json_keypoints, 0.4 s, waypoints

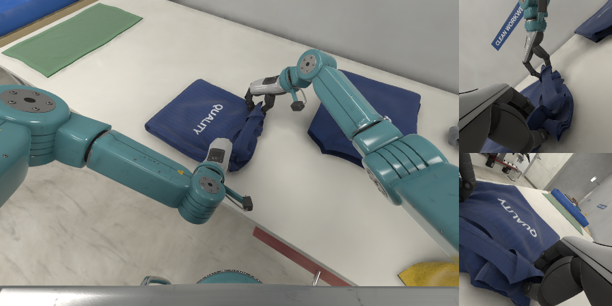R 625 -85 828, 4 8 -100, 46 88 9, 6, tips 16 38 123, 21 58 124, 4 58 124. L 452 15 820, 37 -4 -93, -92 13 -37, 6, tips 15 -39 122, 21 -59 125, 4 -60 124. Base. Head 0 57. Camera 145 0 1330, 54 0 -84, 0 -100 0
{"right": {"points": [619.8, -93.8, 947.6, 618.9, -95.9, 827.0, 630.7, -73.2, 829.2], "thumb": [16.2, 37.7, 122.6], "index": [20.9, 58.4, 124.2], "middle": [4.0, 58.4, 124.1]}, "left": {"points": [408.1, 19.0, 931.1, 440.3, 16.2, 814.8, 464.1, 12.9, 824.3], "thumb": [15.5, -38.6, 122.4], "index": [21.4, -58.8, 124.5], "middle": [4.2, -60.2, 124.3]}, "base": [0.0, 0.0, 0.000], "head": [0.001, 1.000]}

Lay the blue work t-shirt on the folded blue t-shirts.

{"right": {"points": [620.4, -93.3, 959.9, 620.5, -93.4, 839.5, 630.1, -74.9, 841.3], "thumb": [16.5, 47.5, 119.7], "index": [20.5, 50.9, 121.4], "middle": [4.2, 55.2, 122.8]}, "left": {"points": [408.3, 20.7, 948.6, 446.0, 20.9, 834.3, 464.2, 18.1, 842.0], "thumb": [16.4, -48.3, 119.2], "index": [20.4, -50.9, 122.5], "middle": [4.2, -56.2, 123.3]}, "base": [0.3, -0.2, 0.000], "head": [0.001, 0.996]}
